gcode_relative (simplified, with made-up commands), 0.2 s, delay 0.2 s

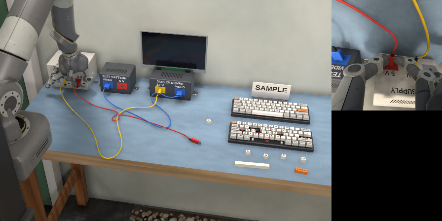R 655 52 874, 33 4 -94, -16 99 -1, 9, tips 0 -7 175, 30 126 155, 0 26 178, -30 117 162. Camera -732 -653 1822, 79 20 -58, 24 -97 0

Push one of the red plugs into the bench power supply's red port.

G91 G1 X3.9 Y-0.1 Z0.3 A0.0 B0.0 C0.0 S0.0
